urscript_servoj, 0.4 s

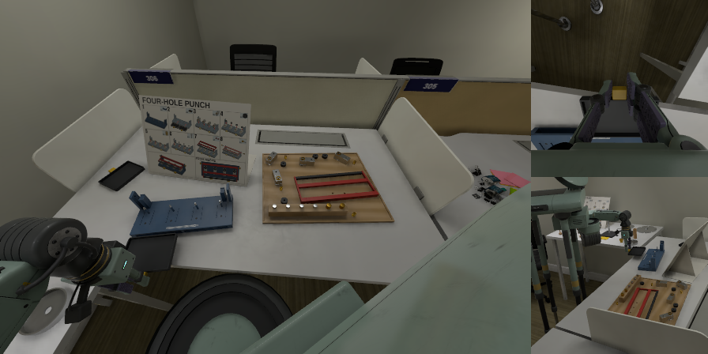R joints -110 95 80 139 -101 -92 -8, 464 198 49, 0 0 -100, 37 93 0, 23. Torso joints 567. Base. Head -28 48. Camera 226 -37 545, 59 -31 -74, -47 -88 0
servoj([-1.9199, 1.6639, 1.4032, 2.4333, -1.7604, -1.6106, -0.1411])
rq_move(206)
set_torso([0.567])
set_base([0.000, 0.000, 0.0000])
set_head([-0.4885, 0.8380])

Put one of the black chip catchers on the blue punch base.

servoj([-1.8737, 1.6352, 1.4725, 2.4272, -1.6863, -1.5829, -0.1741])
rq_move(224)
